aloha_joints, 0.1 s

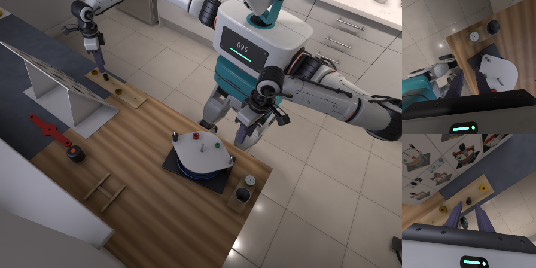R joints 116 70 -121 78 -80 85 39, 465 -518 888, 1 0 -100, -55 -84 0, 40. L joints 126 53 -104 122 116 -92 -28, 350 209 997, 0 0 -100, 100 -8 0, 34. Torso joints 298. Base. Camera 792 345 1647, -44 -32 -84, -69 72 8
[2.196, 0.930, -1.811, 2.131, 2.026, -1.606, -0.484, 0.26, 2.031, 1.223, -2.120, 1.369, -1.402, 1.486, 0.678, 0.31, 0.298, 0.000, 0.000, 0.000]

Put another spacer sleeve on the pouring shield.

[2.196, 0.929, -1.811, 2.130, 2.026, -1.606, -0.484, 0.26, 2.018, 1.222, -2.121, 1.366, -1.399, 1.475, 0.680, 0.31, 0.298, 0.000, 0.000, 0.000]
